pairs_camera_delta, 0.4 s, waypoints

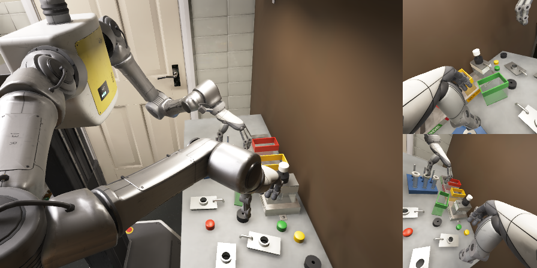R 139 173 640, 7 82 57, 68 -46 57, 69, tips 12 8 134, 25 94 136, 7 93 135, -11 94 131. L 119 52 962, 0 94 35, -97 -10 24, 73, tips 11 -7 134, 25 -96 135, 6 -96 135, -11 -96 131. Base. Camera 1615, -7 -82 -57

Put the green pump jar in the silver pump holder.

R: position x=+0 y=+0 z=+0 rotation rx=-0.1 ry=-0.1 rz=+0.0 grip=+1 thumb thumb_x=+0 thumb_y=+0 thumb_z=+0 index index_x=+0 index_y=+0 index_z=+0 middle middle_x=+0 middle_y=-1 middle_z=+0 ring ring_x=+0 ring_y=-1 ring_z=+0 | L: position x=+36 y=+78 z=-71 rotation rx=-3.1 ry=+2.0 rz=+1.9 grip=+1 thumb thumb_x=+0 thumb_y=+0 thumb_z=-1 middle middle_x=+0 middle_y=+0 middle_z=+0 ring ring_x=+0 ring_y=+0 ring_z=+0 | base forward=+0 left=+0 turn_left=+0.0
